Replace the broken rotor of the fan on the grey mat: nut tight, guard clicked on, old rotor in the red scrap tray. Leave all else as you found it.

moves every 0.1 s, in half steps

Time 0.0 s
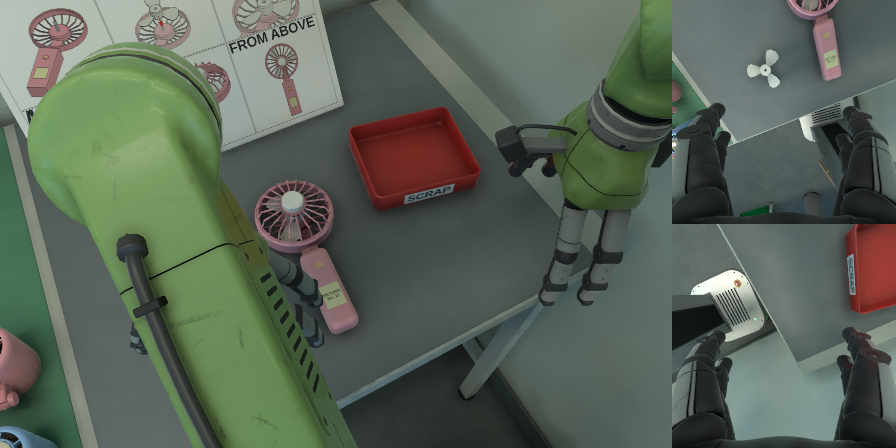C558 R554614322496600501498499600126t518426647i518574647m482574647r482426647e603579266 L477612296500600504600500503126t518574647i518426647m482426647r482574647e511579232

R501498498 L501498498
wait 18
R503494499 L503494499
R503480499e500482500 L503480499e500482500
R501464498e500466500 L501462498e500466500
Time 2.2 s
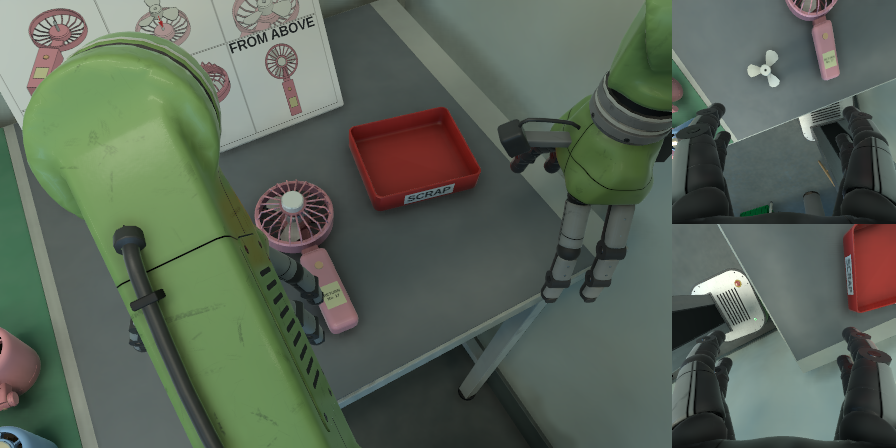C558 R554612322496600501498499600126t518426647i518574647m482574647r482426647e603578266 L477609297500600504600500503126t518574647i518426647m482426647r482574647e511578232

R501450498e500454500 L501448498e500452500
R501446496e500450500 L501446496e500450500
R501450498e500450500 L501450498e500450500
R501458498e500456500 L501456498e500456500
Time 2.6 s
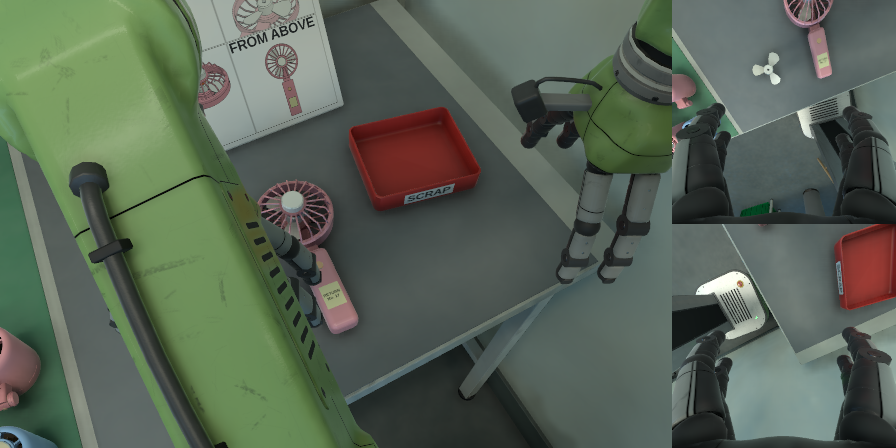C558 R554601322496600501498499600126t518426647i518574647m482574647r482426647e603568266 L477599296500600504600500503126t518574647i518426647m482426647r482574647e511567232

R503468499e503464499 L501468498e503466499
Re503482497 Le503482499
hold
L503500499
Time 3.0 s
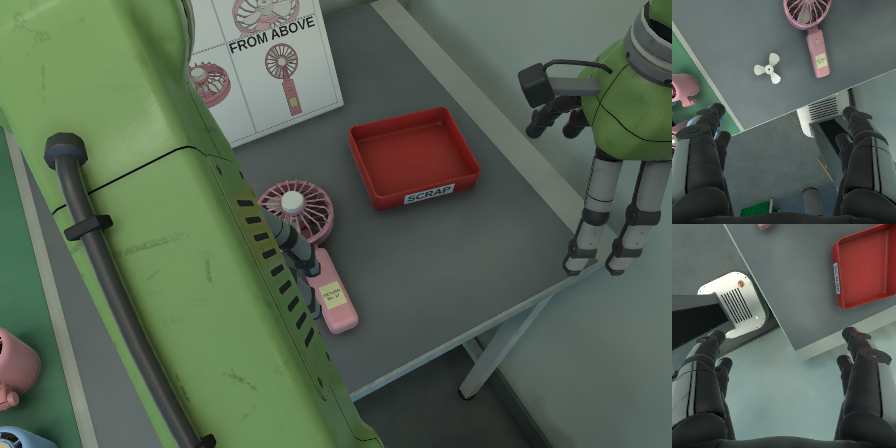C558 R554599322496600501498499600126t518426647i518574647m482574647r482426647e603564266 L477596296500600504600500503126t518574647i518426647m482426647r482574647e512563232

hold
R501498498
R499500502502498501500t500503500i500497500m500497500r500503500 L503500499500504500500t500497500i500504500m500504500r500496500
R499506518506494502500t500509500i500491500m500491500r500509500 L505504506502518501500t500491500i500509500m500509500r500491500
R496514541511488505500t500507501i500493502m500493502r500507502 L510508514505536504500t500488500i500512500m500512500r500488500
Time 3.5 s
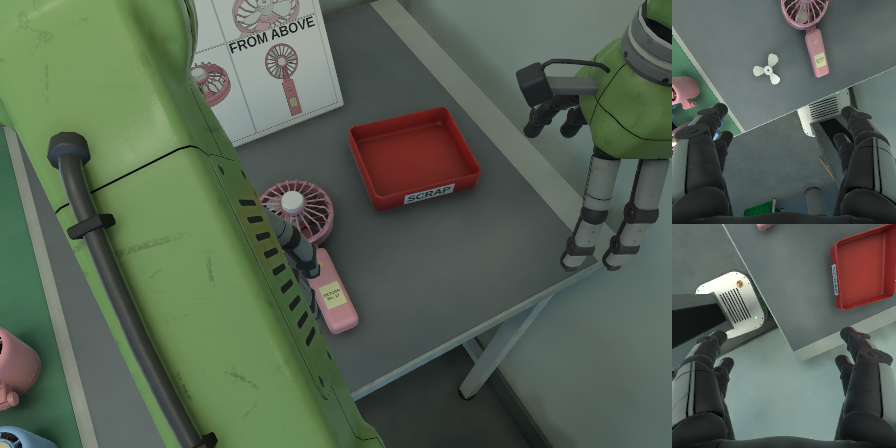C558 R554599323495600503497497600124t518430647i518570647m482570647r482430647e603564267 L477597297500600504600500498124t518570647i518431647m482431647r482569647e511563232

R492520573519478508500t500518504i500472505m500472505r500528505 L519510527508566507500t500490500i500511500m500511500r500489500
R490524601527470508500t500501499i500498499m500498499r500502499 L524512539512590510500t500493500i500511500m500511500r500489500
R489528618531466508500t500498498 L528512544513604512500t500494500i500511500m500511500r500489500
R489528622536464507500t500495497i500510496m500510496r500490496 L528512546512608514500t500495500i500511500m500511500r500489500
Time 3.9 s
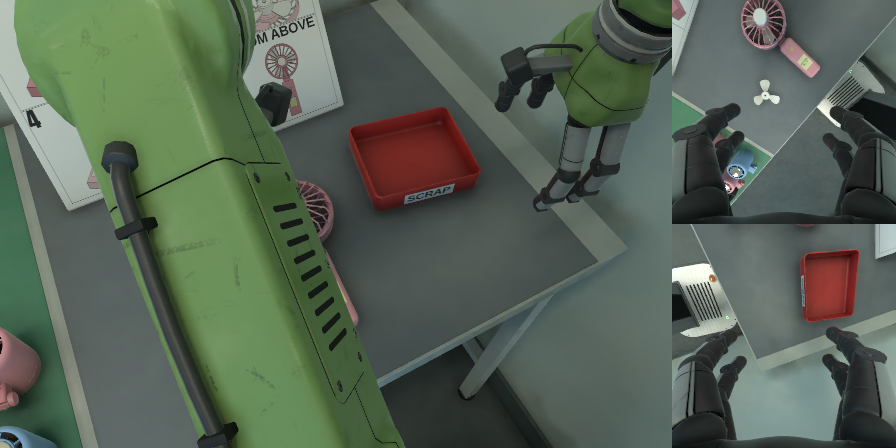C558 R552604343489598516478482596106t518437647i518559648m482559648r482441648e599570273 L481599304498599511583508444098t518558647i518445647m482445647r482555647e512566232

R490528620536466505500t500511502i500484501m500484501r500516501 L530512545512610516500t500494500i500511500m500511500r500489500
R489526610534468504500t500501500i500501499m500501499r500499499e495508517 L530512545512610521500t500493500i500511495m500511495r500489495e503502499
R491518583529476503500i500504499m500504499r500496499 L529514542512608523500t500492500i500511491m500511491r500489491e504498495
R496510553520484502500 L528514544513606525500t500491499i500512485m500512485r500488485e503500497
